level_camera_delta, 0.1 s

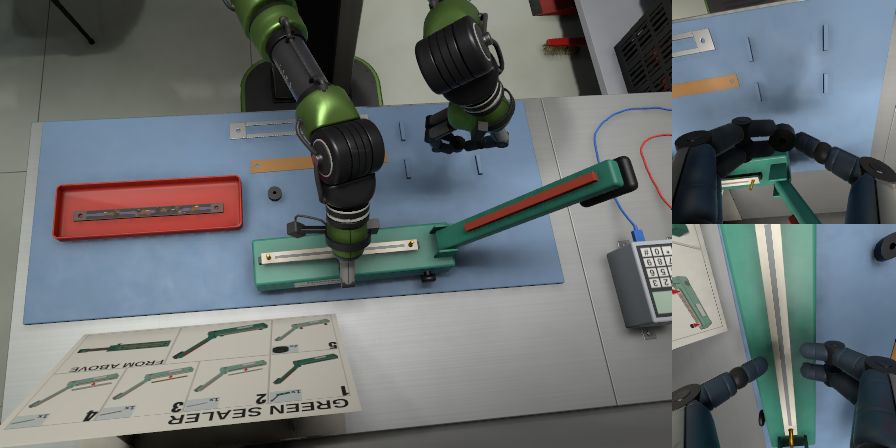R 60 815 227, 0 100 0, -11 0 99, 30, tips 0 -24 130, 12 23 131, -12 23 131. L 248 748 389, -1 100 1, 99 1 -13, 16, tips 0 17 129, 12 -16 130, -12 -15 130. Base. Camera 1756, 6 95 32, 100 -6 0

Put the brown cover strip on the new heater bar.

R494470510500500500501t500500500i500499500m500499500 L500500500500500500485t500492496i500507497m500505498 B500500500
